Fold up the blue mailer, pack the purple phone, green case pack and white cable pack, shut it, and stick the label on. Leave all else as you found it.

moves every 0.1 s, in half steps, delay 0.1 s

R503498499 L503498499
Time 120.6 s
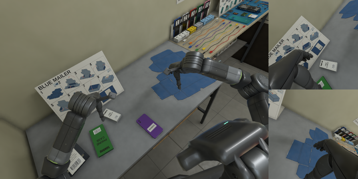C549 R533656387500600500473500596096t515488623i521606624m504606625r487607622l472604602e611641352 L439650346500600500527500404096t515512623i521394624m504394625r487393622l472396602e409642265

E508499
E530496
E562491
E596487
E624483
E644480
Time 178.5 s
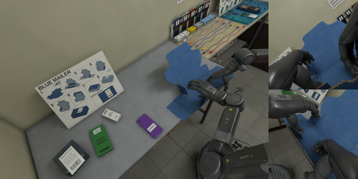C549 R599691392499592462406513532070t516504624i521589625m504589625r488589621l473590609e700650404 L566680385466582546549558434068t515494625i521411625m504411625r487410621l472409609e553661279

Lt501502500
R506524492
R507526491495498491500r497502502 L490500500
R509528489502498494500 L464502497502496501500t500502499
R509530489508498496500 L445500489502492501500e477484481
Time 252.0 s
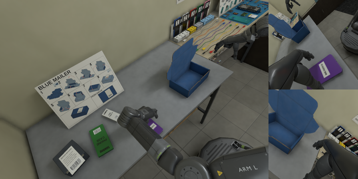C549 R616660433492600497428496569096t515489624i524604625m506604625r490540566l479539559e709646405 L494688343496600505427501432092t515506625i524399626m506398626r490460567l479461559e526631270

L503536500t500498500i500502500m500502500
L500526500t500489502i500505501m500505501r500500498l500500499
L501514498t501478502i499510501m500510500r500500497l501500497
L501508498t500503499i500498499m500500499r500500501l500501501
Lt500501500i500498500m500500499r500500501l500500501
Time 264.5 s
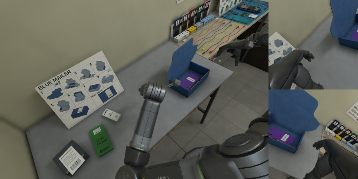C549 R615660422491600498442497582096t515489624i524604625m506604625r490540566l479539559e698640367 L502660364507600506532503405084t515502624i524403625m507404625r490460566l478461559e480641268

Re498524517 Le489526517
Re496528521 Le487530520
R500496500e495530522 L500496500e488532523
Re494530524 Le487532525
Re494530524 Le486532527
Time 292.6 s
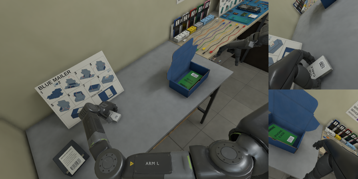C549 R615660422491600498442497582096t515489624i524604625m506604625r490540566l479539559e695655379 L439694363495600504453501412046t515486625i524424626m507425626r490460566l479461560e465632277

Lt501490499i499500499m500505498r500500497l500500498
Lt501482498i499502499m500508498
Lt501483497i499505499r500500497l501500497
L501504498t501482497i499508499m499510497r500500497
L501502498m499511497r500500497l501500498
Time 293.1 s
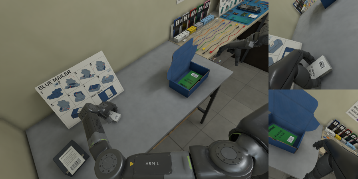C549 R615660422491600498442497582096t515489624i524604625m506604625r490540566l479539559e695655379 L438694363495600504453501412045t515484624i524424625m507424626r490460563l479461557e465632276

L501498498r500500497l500500498
L501492498
L501480498r500500497l500500498
L501466498
L501452498r500499498l500499498
L503438499
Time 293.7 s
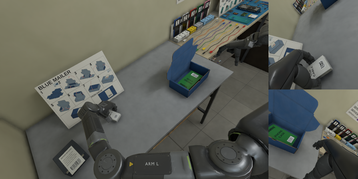C549 R615660422491600498442497582096t515489624i524604625m506604625r490540566l479539559e695655379 L438692363495600503453500412045t515484624i523424625m506425626r490460559l479461554e465631276

L525436504500492500500
L563448512500480500500r499499499l500499499
L597462520500470500500
L612466523501466498500e500476464
L613464524501466498500t500483497i500507499r500499499l500499499
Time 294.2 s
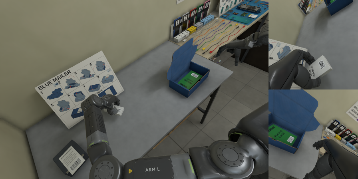C549 R615660422491600498442497582096t515489624i524604625m506604625r490540566l479539559e695655379 L448679365494600502463500407045t515484624i523424625m506425626r490459557l478459552e464626269

L613464521501466498500
L612466523501466498500
L610466522501464498500
L610466522501464498500
L612466523500464500500
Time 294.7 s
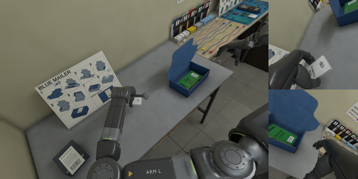C549 R615660422491600498442497582096t515489624i524604625m506604625r490540566l479539559e695655379 L475672370494600501492500400045t515484624i524424625m506425626r490458556l478458551e464622269

L609466524500466500500e502486575
L609466524498466499500
L609466524499464497500
L610468522499464497500
L610466522500464500500e533478625
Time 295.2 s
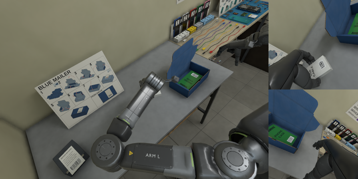C549 R615660422491600498442497582096t515489624i524604625m506604625r490540566l479539559e695655379 L502664376494600499521500402045t514484624i524424625m506425626r490458556l478458551e465619287

L610466522500464500500e548472632
L610468522500466500500e561468632
L611470525500466500500
L604482533500470500500
L598500545498474499500e594470611
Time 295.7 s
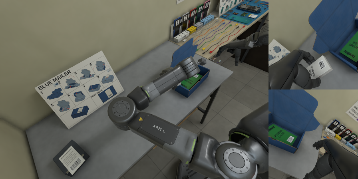C549 R615660422491600498442497582096t515489624i524604625m506604625r490540566l479539559e695655379 L529656382494600498549501413045t514484624i524424625m506425626r490458556l478458551e477613318

L588522556498480499500e595478595
L578534567500484500500e592492580
L571544572502488501500
L568548573503490499500
L568552575501492498500
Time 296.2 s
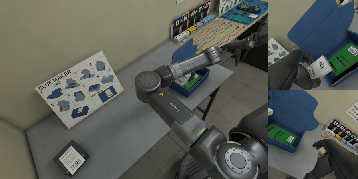C549 R616660422491600498442497582096t515489624i524604625m506604625r490540566l479539559e695655379 L551661397495600496564500423045t514484624i524424625m506425626r490458556l478458551e500611341

L568550575501492498500
L553538558502494501500
L529520531
hold
hold
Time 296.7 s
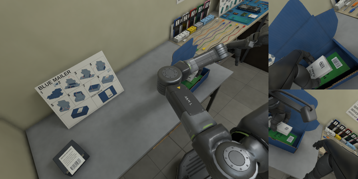C549 R616661422491600497442497582096t515489624i524604625m506604625r490540566l479539559e695655379 L565672412495600495568500427045t514484624i524424625m506425626r490458556l478458551e519618351

L496498496501500498500
L498502499
L500520513
L501544525
L500562522e520548505
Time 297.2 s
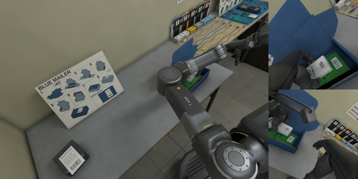C549 R615660422491600498442497582096t515489624i524604625m506604625r490540566l479539559e695655379 L565673413495600496568500427045t514484624i524424625m506425626r490458556l478458551e519619351

L499564511e514562503
L497552501e507552499
L499534497e505532498
L499518497
L499512497
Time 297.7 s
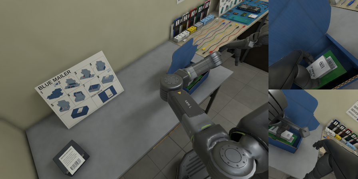C549 R615660422491600498442497582096t515489624i524604625m506604625r490540566l479539559e695655379 L565687417495600496568500427045t514484624i524424625m506425626r490458556l478458551e521630351

hold
hold
L499504497
hold
hold
L499498497500500500500
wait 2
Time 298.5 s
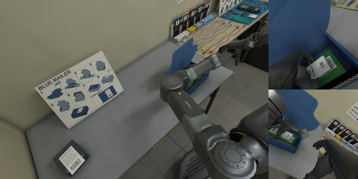C549 R616660422491600498442497582096t515489624i524604625m506604625r490540566l479539559e695655379 L565688417495600497568501427045t514484624i524425625m506425625r490458556l478458551e522631351

hold
L499498497
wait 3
R515498463 Lt500488498i499504499m500507498r500499500
R528496431 Lt500497500i500501500m500502500r500499500
R525496438 L499496497t500501500i500499500m500499500r500501500
R510496471 L499492497t500501500i500498500m500498500r500501500
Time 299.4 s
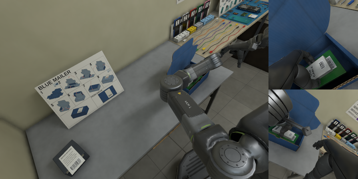C549 R618660416491600498443497582096t515489624i524604625m506604625r490540566l479539559e700654375 L565688417495600496568501427046t514485624i524425625m506425625r490457556l478458551e522631351

L496472500t500501500i500498500m500498500
L495450502t500502500i500497500m500498500
L498440499t500505500i500494500m500493500r500500502l500501501
L499444493t501505500i500493500m500492500r500500504l500502504
L492440476r500501503l501503504
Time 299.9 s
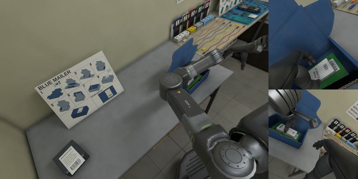C549 R619660413491600498442497582096t515489624i524604625m506604625r490540566l479539559e702653373 L565680417495600497568501427054t514489624i524420625m506420626r490458557l478458551e521627351

L480434456r500501506l501501505e462464487
R499498497 L458446432501506498500e430470474
L440468416502512496500r500500504l500500503e404484456
L429484406503516495500r500500502
R498496499503502499500 L427484405503518495500r500500502l500500502
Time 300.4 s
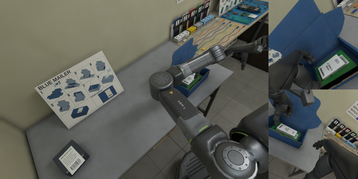C549 R620661413491600497442497582096t515489624i524604625m506604625r490540566l479539559e702653373 L558668406496600498565501424063t515492624i524415625m506414626r490460564l478460558e508621346

R499496497 L427486405503518495500
L426486407502518496500t500499500l501500501e403496408
L421486413502518496500e405494396
L412486422503518495500e410494381
L401488434503518495500e418500366
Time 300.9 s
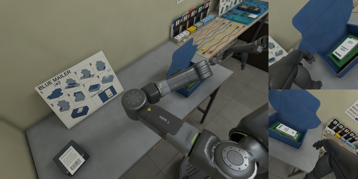C549 R620660413491600499443496582096t515489624i524604625m506604625r490540566l479539559e702653373 L540665384500600502553502415062t515492624i524415625m506414626r490460566l479461560e482621325

L396484445504518496500e428498354
L394486448504518496500e444498346
L395486451504518496500e460498345
L392486452504518496500e474496343
L399486456504516496500
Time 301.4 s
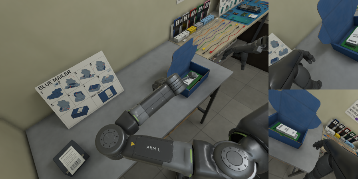C549 R619660413491600499443496582096t515489624i524604625m506604625r490540566l479539559e702653373 L515662370504600505539503408062t515492624i524415625m506414626r490460566l479461560e466620289

L434490471
L472494488501504498500
hold
hold
hold
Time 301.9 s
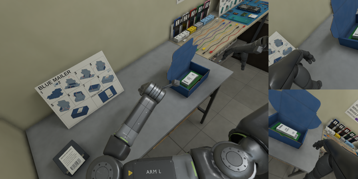C549 R619660412492600499443496582096t515489624i524604625m506604625r490540566l479539559e702653373 L501660364507600506532504405062t515492624i524415625m506414626r490460566l479461560e464620270

hold
hold
L499500497
hold
hold
L500500500
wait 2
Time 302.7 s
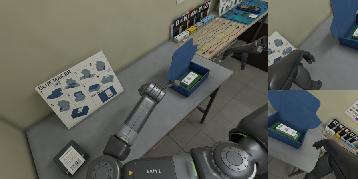C549 R619660412492600499443496582096t515489624i524604625m506604625r490540566l479539559e702653373 L501660364507600506532504405062t515492624i524415625m506414626r490460566l479461560e464620270

B500498504
B500493515
B500486532
B500479547
B500474560
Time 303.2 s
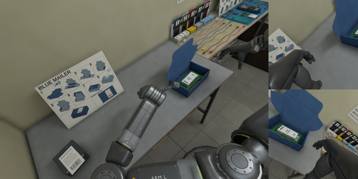C549 R615660415492600498438496578096t515489624i524604625m506604625r490540566l479539559e701653379 L500661359507600507538504408062t515492624i524415625m506414626r490460566l479461560e468620265

B500470567
R502500501 B500469571
B500469571
B500472566
B500475556
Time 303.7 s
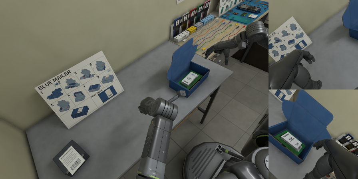C549 R598660423492600496421496561096t515489624i524604625m506604625r490540566l479539559e690653408 L500660341505600508560504420062t515492624i524415625m506414626r490460566l479461560e491620242

B500482541
B500489526
hold
hold
hold
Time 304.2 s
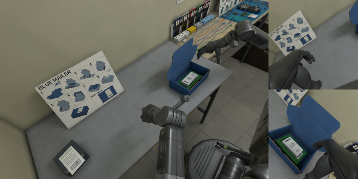C549 R590660425493600495415496552096t515489624i524604625m506604625r490540566l479539559e681653423 L501660333504600508568504427062t515492624i524415625m506414626r490460566l479461560e506620232

hold
hold
R501494507501486504500t500504501i500493501m500496500 L509492521504516502500t500496500i500504500m500504500
R499488511504470507500t500509501i500487501m500490500 L515488537508530504500t500495500i500505500m500505500
R499484514506462511500t500512500i500486500m500488500 L519486549509540505500t500495500i500505500m500505500
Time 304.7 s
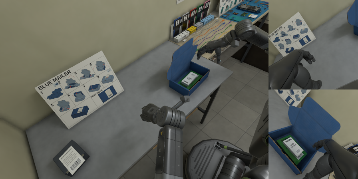C549 R590660426492600495412495547094t515492624i524600625m506602625r490540566l479539559e682653422 L502660335504599510563505423058t515490624i524417625m506416626r490460566l479461560e505620232

R499484514506462511500t500511500i500489500m500488500 L521486550509540505500t500496500i500505500m500506500
R499486514505462509500t500510500i500488500m500488500 L519484552509542505500t500496500
R499486514503460510500t500512500i500488500m500488500 L518484550512542505500i500502500m500502499
R499486514503460510500t500512500i500495500m500489500 L516484549512540505500t500499500
R499486514506462511500t500509500i500496500m500495500 L518484547509540505500t500497500i500502500m500502500
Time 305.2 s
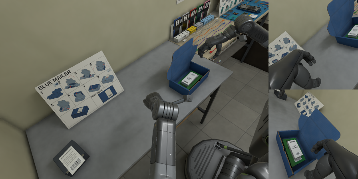C549 R589656429485599495402486515055t515510625i524579625m506582625r490540566l479539559e685654421 L507656348504599517532514406046t515484624i524423625m506423625r490460566l479461560e502621238

R499484514506462511500t500503500m500497500 L519484549509540505500t500499500i500501500m500500501
R499486514505462509500t500499500i500499500 L519484549511540504500
R499484514505462509500t500504499i500497499m500496499r500500499l500500499 L519486549511540504500i500499500m500499500e489502543
R500486513505462509500t500501500i500499500m500499500r500501500l500500501 L518486550511540504500e488502546
R500486513505462509500t500504500i500498500m500498500l501500500 L518484550511540507500
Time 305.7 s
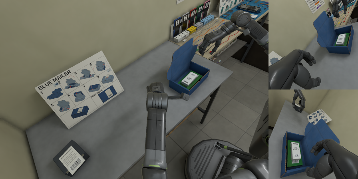C549 R588653433478597494404478482044t515517624i524576625m506576625r490540566l479539559e682655422 L512653361507597522498523403045t515483624i524423625m506423626r490460566l479461560e499622248

R499486514505460509500t500499500i500501500m500501500l500500501 L519484549511540507500
R499484514506460511500i500501500m500501500 L519484549509540505500
R497484513505462512500 L518486547511540504500
R497484513503462510500r500499500 L518486547511542504500
R499484514505462509500 L518486547511542507500
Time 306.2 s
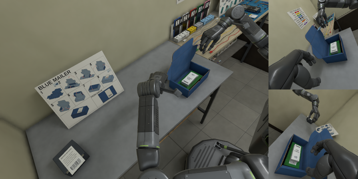C549 R588650437472596489418471451045t515517624i524576625m506577625r490541566l479539560e674655425 L516650373512595528464530411045t515483624i524423625m506423625r490460566l479461560e497625262

R497484515505462509500 L519484549511540507500
R497484515505462509500 L519484549509540505500
R494484515505462509500e454480520 L519484549511540504500
R495484517506462511500e462468520 L516484549509540505500
R494486518506462511500e465462521 L518484547511540507500
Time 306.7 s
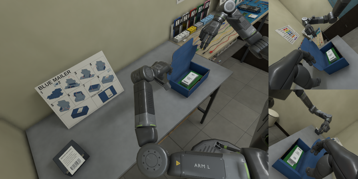C549 R587646441469594483441467426045t515517624i524577625m506577625r490540566l479539560e662652429 L521646386518594530435535432045t515483624i524423625m506423625r490460566l479461560e498629281

R494484521505462509500e460458520 L518482547511540507500
R489486524506462508500e448456519 L519486549509540505500
R484484528506462508500e446448519 L516486549509538505500
R480486526504470507500e457442517 L515486537508532504500
R482488525502478506500e471436516 L510490525505524503500
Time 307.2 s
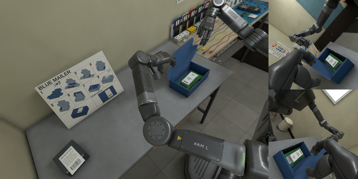C549 R584643447468592477470467410045t515517624i524577625m506577625r490540566l479539560e652642434 L525643399524592531415536461045t515483624i524423625m506423625r490460566l479461560e504627303

R481490524504482505500e476430512 L508490519505518503500
R479492525504482505500e471422508 L508492519505516503500
R485492523503488503500e474428506 L507492515504514502500
R493494514e484458503
R500496503503500500500 L503498500
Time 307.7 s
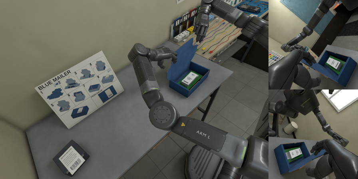C549 R579642454468591474484468407045t515517624i524577625m506577625r490540566l479539560e645625437 L527641404527591530410535475045t515483624i524423625m506423625r490460566l479461560e511623315

hold
hold
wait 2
R499500496
L501496494
R498498494
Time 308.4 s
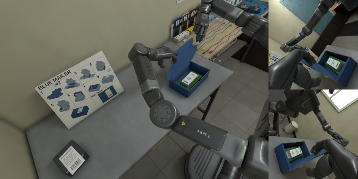C549 R579642454468591475484468406045t515517624i524577625m506577625r490540566l479539560e645623437 L528641404527591530410535475045t515483624i524423625m506423625r490460566l479461560e511623315

hold
hold
hold
R494522492 L505522503500496500500
R486546489 L512546508500492500500
